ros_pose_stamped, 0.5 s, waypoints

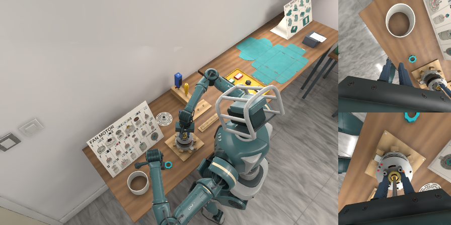R 348 16 897, 1 0 -100, 86 50 1, 33. L 320 331 995, 0 0 -100, 51 -86 0, 21. Base. Camera -11 625 2147, 35 -46 -82, -83 -56 -4
right_pose: {position: {x: 0.3482, y: 0.0160, z: 0.8968}, orientation: {x: 0.499, y: 0.867, z: 0.004, w: 0.003}}
right_gripper: {position: 0.0327}
left_pose: {position: {x: 0.3203, y: 0.3315, z: 0.9948}, orientation: {x: 0.964, y: 0.265, z: 0.002, w: 0.002}}
left_gripper: {position: 0.0215}
base: {forward: 0.0000, left: 0.0000, turn_left: 0.000}

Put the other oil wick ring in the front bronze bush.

right_pose: {position: {x: 0.3482, y: 0.0158, z: 0.9082}, orientation: {x: 0.499, y: 0.867, z: -0.002, w: 0.000}}
right_gripper: {position: 0.0007}
left_pose: {position: {x: 0.3206, y: 0.3317, z: 0.9949}, orientation: {x: 0.964, y: 0.265, z: 0.000, w: 0.002}}
